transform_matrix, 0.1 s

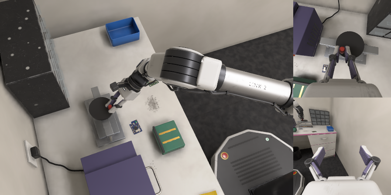R 622 -361 288, 46 88 -7, 88 -45 18, 96. L 406 742 149, -11 71 -70, 99 15 0, 15. Camera -70 810 1139, 42 -19 -89, -36 -93 3
right matrix: -0.123 0.877 0.464 0.622 0.144 -0.447 0.883 -0.361 0.982 0.176 -0.071 0.288; gripper: 0.096
left matrix: -0.104 0.989 -0.107 0.406 0.689 0.149 0.710 0.742 0.718 0.000 -0.696 0.149; gripper: 0.015

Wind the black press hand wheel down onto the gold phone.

right matrix: -0.125 0.877 0.465 0.622 0.144 -0.447 0.883 -0.362 0.982 0.178 -0.070 0.289
left matrix: -0.108 0.988 -0.113 0.403 0.687 0.156 0.710 0.744 0.719 -0.001 -0.695 0.149; gripper: 0.012
